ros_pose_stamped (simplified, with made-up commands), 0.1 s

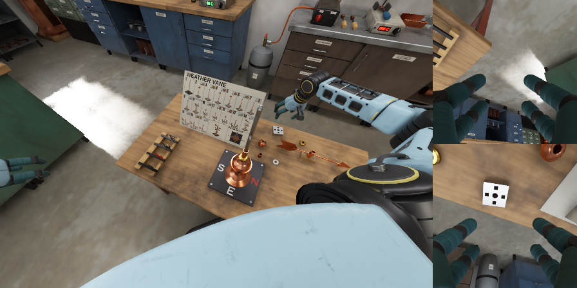R 483 -513 159, 27 -8 -96, 33 94 1, 64, tips 19 -40 131, 19 40 131, -19 40 131, -19 -40 131. L 440 419 294, 50 0 -87, 0 100 0, 43, tips 18 29 131, 19 -30 131, -19 -29 131, -19 29 131. Base. Camera 118 -24 678, 51 -18 -84, -34 -94 0
right_pose: {position: {x: 0.4827, y: -0.5134, z: 0.1594}, orientation: {x: 0.169, y: 0.976, z: -0.017, w: 0.139}}
right_gripper: {position: 0.0639}
right_thumb: {thumb_x: 0.0185, thumb_y: -0.0400, thumb_z: 0.1310}
right_index: {index_x: 0.0186, index_y: 0.0401, index_z: 0.1311}
right_middle: {middle_x: -0.0186, middle_y: 0.0404, middle_z: 0.1313}
right_ring: {ring_x: -0.0186, ring_y: -0.0404, ring_z: 0.1308}
left_pose: {position: {x: 0.4402, y: 0.4187, z: 0.2944}, orientation: {x: -0.001, y: 0.966, z: 0.001, w: 0.259}}
left_gripper: {position: 0.0430}
left_thumb: {thumb_x: 0.0184, thumb_y: 0.0295, thumb_z: 0.1310}
left_index: {index_x: 0.0186, index_y: -0.0298, index_z: 0.1309}
left_middle: {middle_x: -0.0186, middle_y: -0.0292, middle_z: 0.1308}
left_ring: {ring_x: -0.0186, ring_y: 0.0292, ring_z: 0.1309}
base: {forward: 0.0000, left: 0.0000, turn_left: 0.000}

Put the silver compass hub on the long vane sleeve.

right_pose: {position: {x: 0.4960, y: -0.5457, z: 0.1104}, orientation: {x: 0.230, y: 0.968, z: -0.024, w: 0.099}}
right_gripper: {position: 0.0643}
right_thumb: {thumb_x: 0.0185, thumb_y: -0.0402, thumb_z: 0.1310}
right_index: {index_x: 0.0186, index_y: 0.0406, index_z: 0.1311}
right_middle: {middle_x: -0.0186, middle_y: 0.0406, middle_z: 0.1313}
right_ring: {ring_x: -0.0186, ring_y: -0.0407, ring_z: 0.1308}
left_pose: {position: {x: 0.4404, y: 0.4187, z: 0.2942}, orientation: {x: -0.001, y: 0.966, z: 0.001, w: 0.259}}
left_gripper: {position: 0.0434}
left_thumb: {thumb_x: 0.0184, thumb_y: 0.0294, thumb_z: 0.1310}
left_index: {index_x: 0.0186, index_y: -0.0303, index_z: 0.1308}
left_middle: {middle_x: -0.0186, middle_y: -0.0291, middle_z: 0.1309}
left_ring: {ring_x: -0.0186, ring_y: 0.0294, ring_z: 0.1309}
base: {forward: 0.0001, left: -0.0002, turn_left: 0.001}
